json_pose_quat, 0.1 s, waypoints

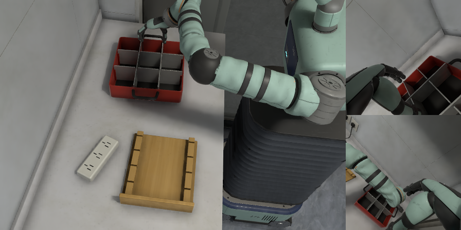R 349 -66 483, 0 0 -100, 100 0 0, 81, tips 13 -10 103, 18 89 104, 3 90 105. L 568 -104 187, 6 -5 -100, -100 -4 -5, 67, tips 13 0 105, 20 -79 106, 6 -80 106. Base. Camera 462 786 964, 0 -59 -81, -99 -10 7
{"right": {"position": [0.349, -0.066, 0.483], "rotation": [0.001, -0.707, -0.707, 0.001], "gripper": 0.081, "thumb": [0.013, -0.010, 0.103], "index": [0.018, 0.089, 0.104], "middle": [0.003, 0.090, 0.105]}, "left": {"position": [0.568, -0.104, 0.187], "rotation": [0.001, -0.719, 0.694, -0.037], "gripper": 0.067, "thumb": [0.013, 0.000, 0.105], "index": [0.020, -0.079, 0.106], "middle": [0.006, -0.080, 0.106]}, "base": [0.000, 0.000, 0.000]}

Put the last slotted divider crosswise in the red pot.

{"right": {"rotation": [0.000, -0.707, -0.707, 0.001]}, "left": {"position": [0.548, -0.102, 0.194], "rotation": [0.001, -0.719, 0.694, -0.030], "gripper": 0.081, "thumb": [0.013, 0.010, 0.103], "index": [0.020, -0.088, 0.105], "middle": [0.006, -0.089, 0.105]}}
